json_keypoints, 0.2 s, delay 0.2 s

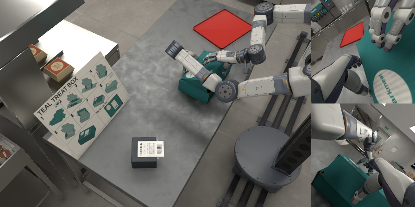R 480 148 982, 36 8 -93, 91 20 37, 96, tips 16 -14 122, 21 106 124, 4 107 125, -13 107 122, -28 104 102. L 620 141 904, -14 1 -99, 0 100 1, 87, tips 15 5 125, 21 -98 125, 4 -98 125, -12 -98 122, -28 -98 105. Base. Camera 226 1114 2010, 31 -49 -81, -85 -53 0
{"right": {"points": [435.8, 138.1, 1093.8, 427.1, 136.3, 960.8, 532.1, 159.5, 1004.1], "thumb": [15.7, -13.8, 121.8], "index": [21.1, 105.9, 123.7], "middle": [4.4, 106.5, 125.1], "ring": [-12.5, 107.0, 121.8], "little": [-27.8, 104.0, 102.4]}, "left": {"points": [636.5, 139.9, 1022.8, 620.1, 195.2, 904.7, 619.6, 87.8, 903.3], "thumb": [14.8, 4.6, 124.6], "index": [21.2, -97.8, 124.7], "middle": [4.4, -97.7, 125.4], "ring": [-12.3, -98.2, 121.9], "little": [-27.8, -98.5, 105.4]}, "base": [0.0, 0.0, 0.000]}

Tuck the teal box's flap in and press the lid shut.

{"right": {"points": [436.9, 138.0, 1094.3, 428.7, 136.3, 961.3, 533.6, 159.5, 1005.1], "thumb": [13.7, -15.3, 120.5], "middle": [4.4, 106.6, 125.1], "ring": [-12.5, 106.8, 121.9], "little": [-27.8, 104.2, 102.5]}, "left": {"points": [636.0, 139.9, 1023.1, 619.8, 195.4, 904.9, 618.9, 87.4, 903.6], "thumb": [14.7, 3.8, 124.6], "index": [22.2, -98.8, 125.7], "middle": [4.5, -97.0, 125.4], "ring": [-12.2, -98.4, 121.9], "little": [-27.7, -98.7, 105.4]}}
